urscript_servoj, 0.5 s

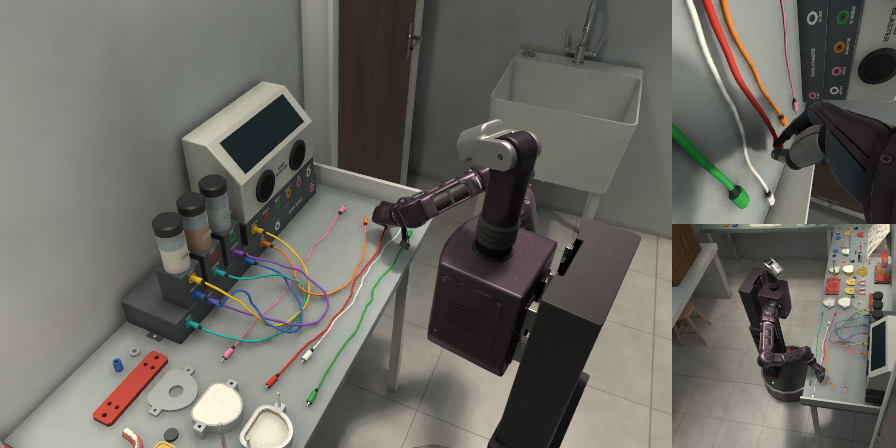R joints 69 75 -100 123 12 -71 48, 451 -363 35, 13 -64 -76, 98 21 -1, 1, tips 12 31 104, 14 51 106, 6 37 53, -8 34 48, -18 35 43. Torso joints 668. Base. Camera -147 734 1012, 45 -64 -62, -81 -58 0
servoj([1.2017, 1.3057, -1.7372, 2.1457, 0.2045, -1.2402, 0.8292])
rq_move(253)
set_thumb([0.012, 0.031, 0.104])
set_index([0.014, 0.051, 0.106])
set_middle([0.006, 0.037, 0.053])
set_ring([-0.008, 0.034, 0.048])
set_little([-0.018, 0.035, 0.043])
set_torso([0.668])
set_base([0.000, 0.000, 0.0000])

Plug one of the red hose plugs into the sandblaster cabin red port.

servoj([1.3820, 1.3453, -1.6235, 2.2483, 0.5153, -1.1448, 0.4144])
rq_move(255)
set_thumb([0.014, 0.044, 0.099])
set_index([0.015, 0.035, 0.100])
set_middle([0.006, 0.038, 0.052])
set_little([-0.018, 0.035, 0.042])
